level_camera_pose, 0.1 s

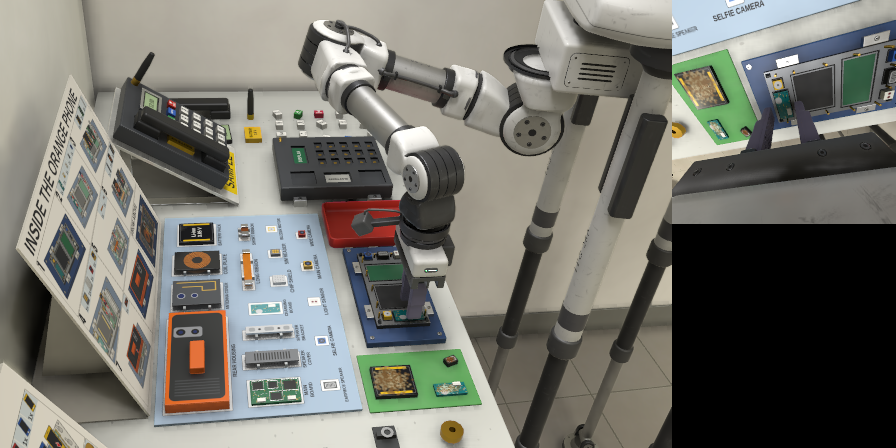R 162 727 822, 0 100 0, -15 0 99, 30. Base. Camera 777, 4 58 81, 100 -7 0
R540682455500600500485500599030 B500500500

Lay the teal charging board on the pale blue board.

R540682455500600500485500599028
